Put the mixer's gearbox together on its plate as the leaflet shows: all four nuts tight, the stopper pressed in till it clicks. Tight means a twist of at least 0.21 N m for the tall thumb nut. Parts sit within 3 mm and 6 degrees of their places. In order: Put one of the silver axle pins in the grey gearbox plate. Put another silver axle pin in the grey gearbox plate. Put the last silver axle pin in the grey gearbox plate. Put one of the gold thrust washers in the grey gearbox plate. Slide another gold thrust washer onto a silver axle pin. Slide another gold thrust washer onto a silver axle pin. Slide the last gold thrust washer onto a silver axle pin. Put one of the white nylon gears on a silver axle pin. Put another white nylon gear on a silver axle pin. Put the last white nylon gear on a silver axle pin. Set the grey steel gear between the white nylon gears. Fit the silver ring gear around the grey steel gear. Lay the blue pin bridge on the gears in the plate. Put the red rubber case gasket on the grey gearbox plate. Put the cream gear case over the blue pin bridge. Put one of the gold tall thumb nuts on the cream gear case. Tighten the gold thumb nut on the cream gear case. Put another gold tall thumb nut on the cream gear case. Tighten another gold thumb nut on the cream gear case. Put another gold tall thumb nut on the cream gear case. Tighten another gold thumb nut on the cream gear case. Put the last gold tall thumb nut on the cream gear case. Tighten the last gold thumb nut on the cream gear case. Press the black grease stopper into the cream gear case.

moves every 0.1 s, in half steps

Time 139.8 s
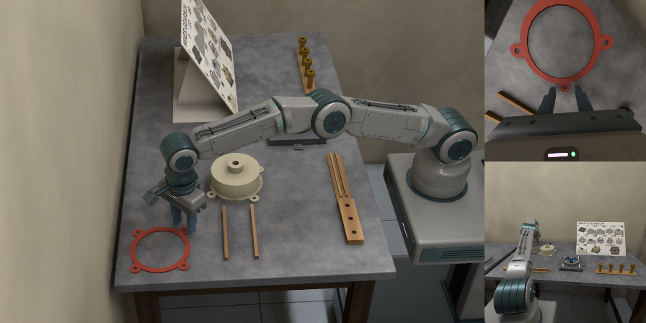C541 R462790519499600500425500566038e544728552

R500516500
R500510500
hold
R500502500
hold
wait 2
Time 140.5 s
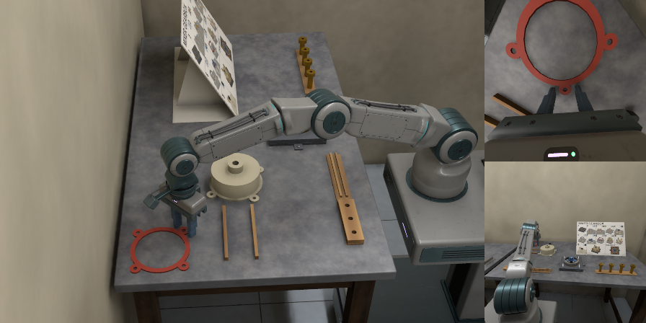C541 R462792519499600500425500566038e544729552

R500500500499500498463
hold
hold
hold
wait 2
R500474500
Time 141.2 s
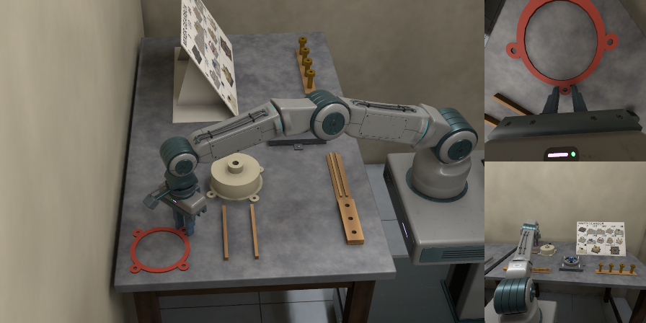C541 R462792519500600500425501566024e544729552

R502448503500502500500
R510432510501506502500
R523438521500512500500
R546444545500524500500
R565452567500534500500
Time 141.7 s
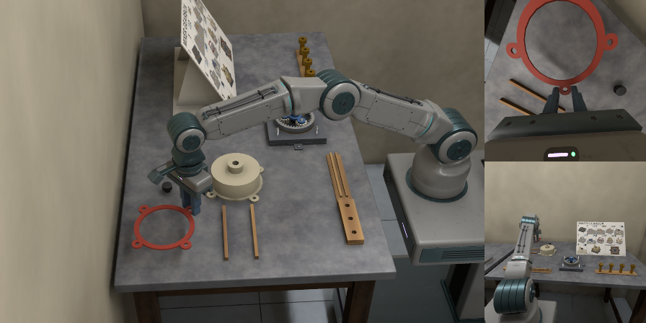C541 R468778525500600500433500574024e549717555

R580462581500540500500
R585474581499542498500
R586484582499544498500
R587486584499544498500
R585488585500544500500
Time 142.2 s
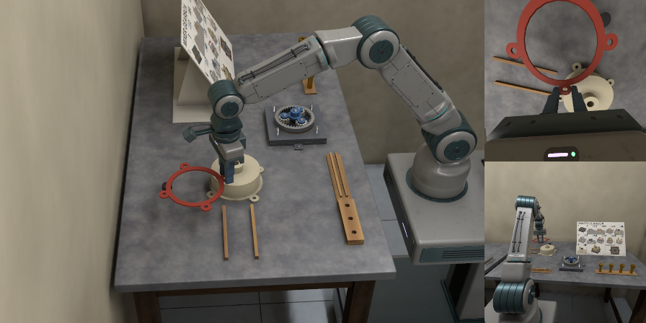C541 R487772544500600499462500592024e569691568

R584488583502542499500
R586488582501542497500
R586488582499544498500
R584490583500544500500
R584488583500544500500
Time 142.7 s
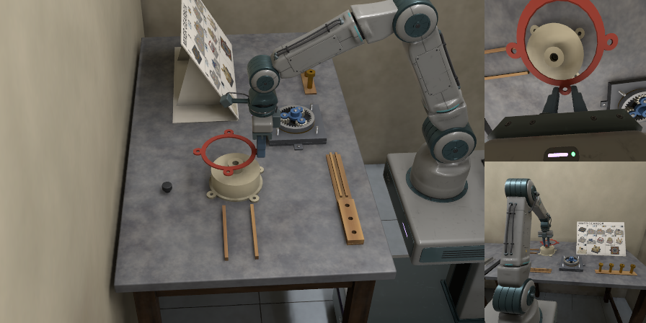C541 R511769567499600500503500600024e590678574

R584488583502542499500
R587488584501544497500
R586490583499544498500
R584490583500544500500
R584494583500542500500
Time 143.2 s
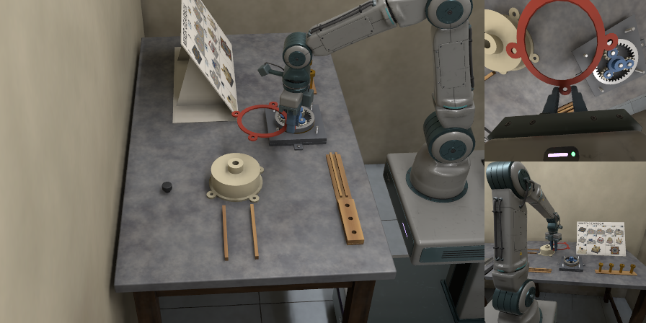C541 R532767588499600500540501592024e610671578

R583500582502542499500
R579514579501542497500
R573526572502538499500
R551540549500526500500
R526548526500512500500
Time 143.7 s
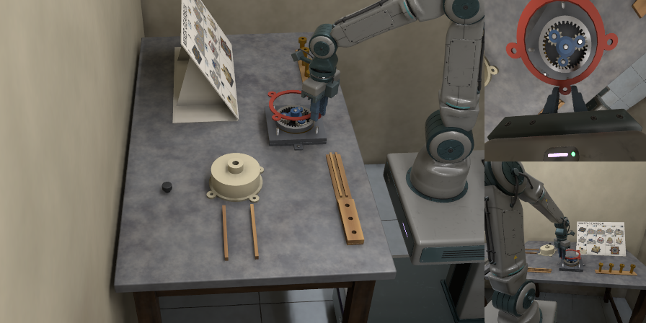C541 R549773605499600499566501575024e621670579

R508546509
R502536503
R500524500
R500514500500502500500
R500506500
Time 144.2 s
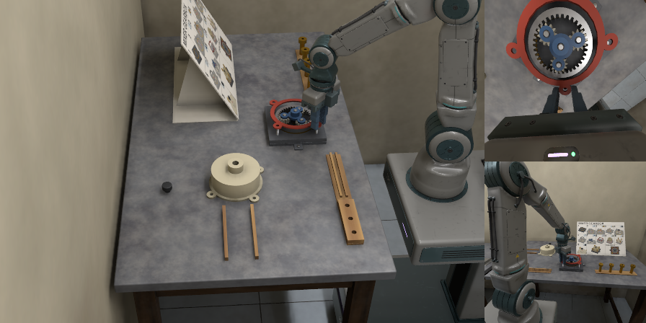C541 R549780606500600500567500575024e616670580

R500502500
hold
hold
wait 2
R500502500501498502500
R500506500502498503500
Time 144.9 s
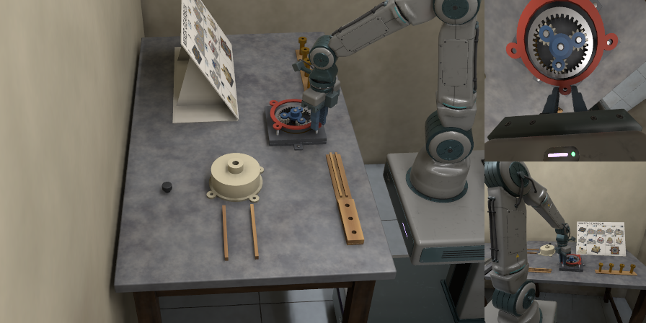C541 R549780606500600500566500575024e616670580

R500510500
R500512500
R500512500
R500500500
hold
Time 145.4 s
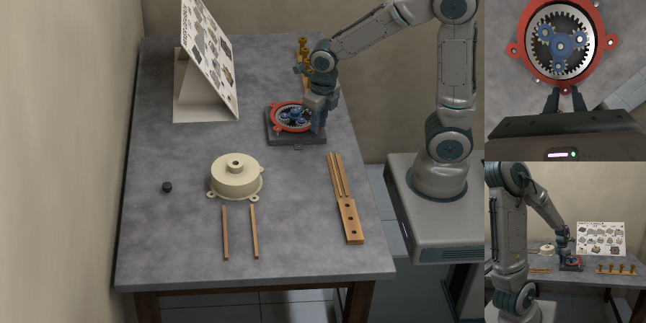C541 R549782606499600500566500575024e615670580

hold
hold
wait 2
R499496498
R500494500
R500494500
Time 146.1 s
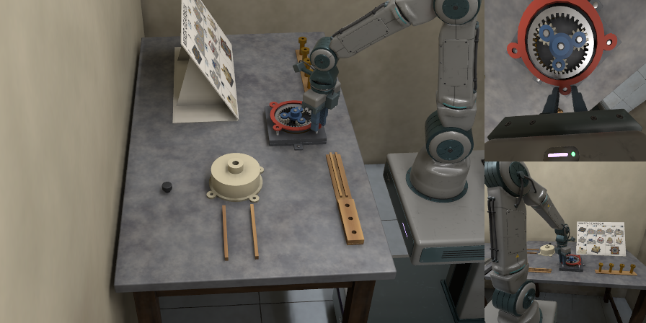C541 R549781606499600500566501575024e616670580

R500494500
hold
hold
hold
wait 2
R500502500503500501500
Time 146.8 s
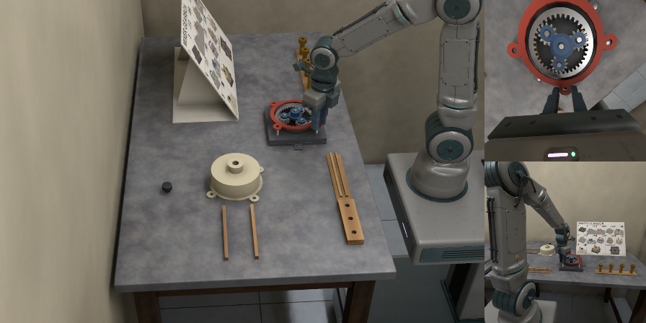C541 R549780606499600500566501575024e617670580

R501504502505502502500
R502506499
R502508499503502501500
R500510500
R500512500
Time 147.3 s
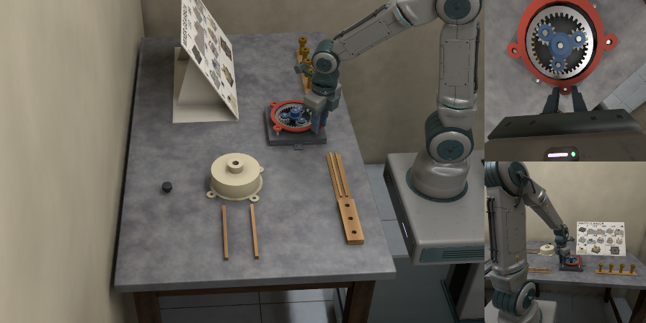C541 R549782606498600503567499574024e617670580

R500512500
R500512500
R500512500
R501512502
R501512502
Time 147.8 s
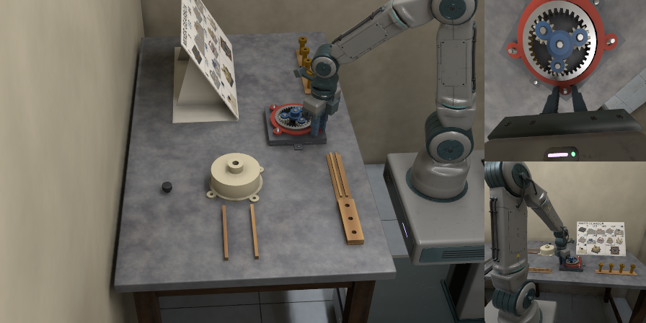C541 R549785606498600503567499574024e614671580

R500512500
R500510500
hold
hold
R500502500500500500510
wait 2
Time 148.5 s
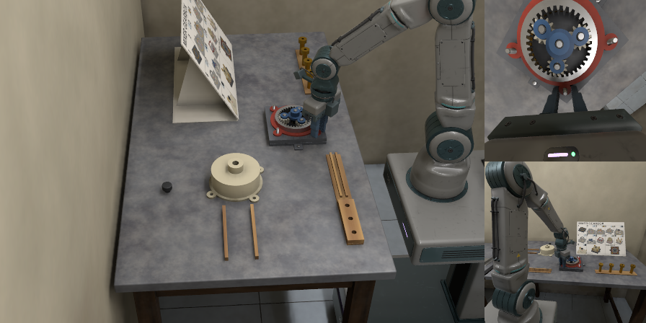C541 R549787606498600503567500574024e613671580

hold
hold
hold
hold
hold
R500480500
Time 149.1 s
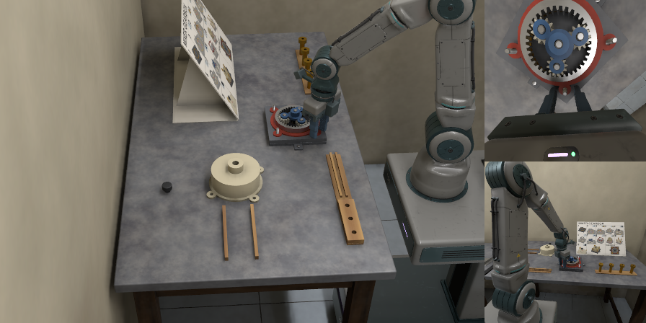C541 R550787606498600503567499574034e613671580

R499456498
R493442495
R484444488
R461448472500496500500
R439452454499494498500
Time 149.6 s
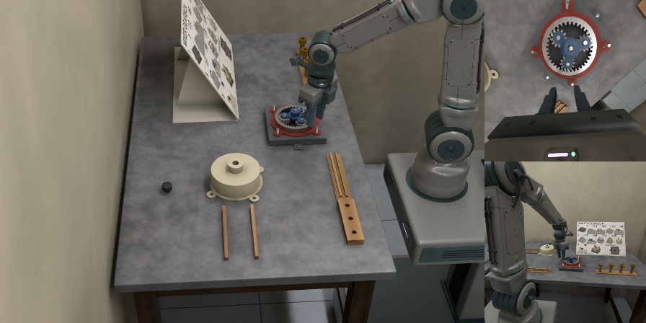C541 R544773602497600503566499575034e619670579

R423460440499492498500
R416468437499492498500
R415472435498490501500
R414474434497490499500
R413476432497490499500
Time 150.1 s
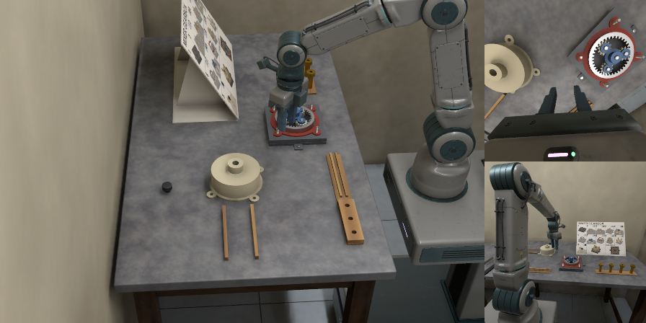C541 R524765585499600502560499580034e607672578

R413478432499490498500
R414480434500492500500
R414480434498492501500
R413486432497492499500
R415492435497490499500
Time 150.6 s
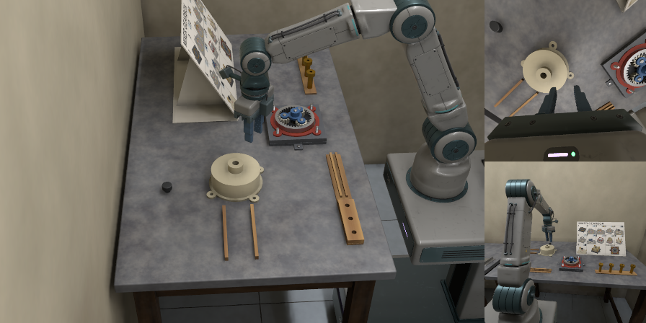C541 R502760568500600500553500585034e589678574

R427506445500492500500
R447516459500494500500
R470522476
R489524493
R498518501
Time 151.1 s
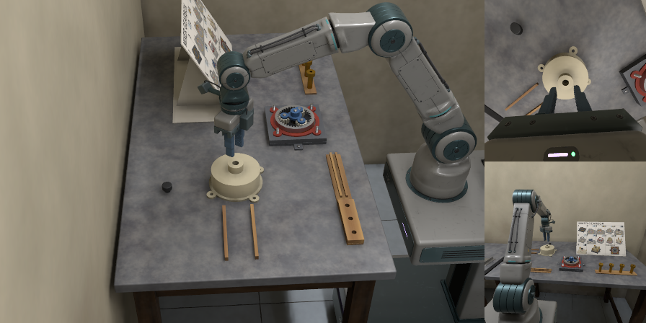C541 R492765561501600500550499587034e577685571

R501512502
R500508500
hold
R500500500
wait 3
R500512500500500500524
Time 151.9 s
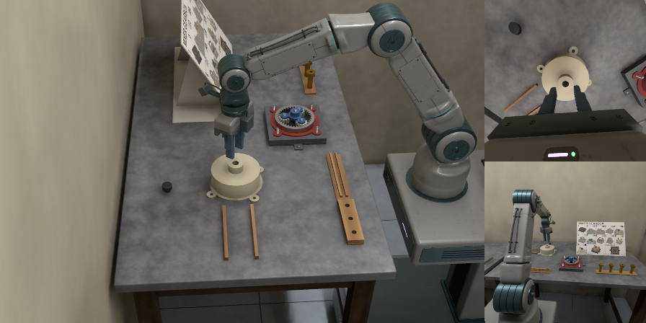C541 R492766561500600500550500586034e577685571

R500526500
R502534499
R502534499
R500532500
R501532502
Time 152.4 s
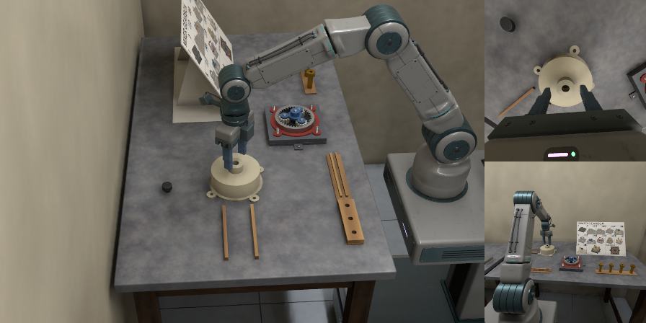C541 R492773561500600500550499586058e575686571

R500528500
R500524500
R500516500
R500510500
hold
